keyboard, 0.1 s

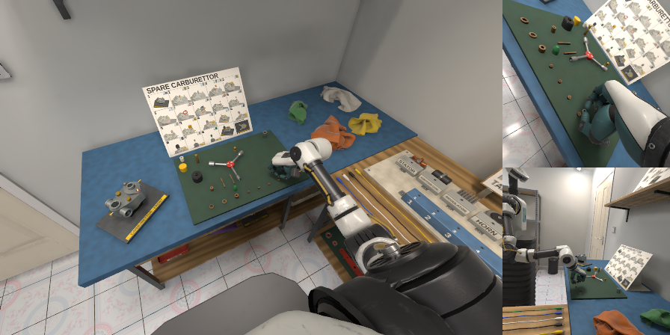R 114 660 517, 0 100 0, -82 0 57, 0, tips 18 34 106, 19 55 108, 7 44 66, -10 41 60, -21 40 54. Base. Head -26 49. Camera 694, 0 76 65, 100 0 0

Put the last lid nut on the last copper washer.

> a2 r19 e3 x1
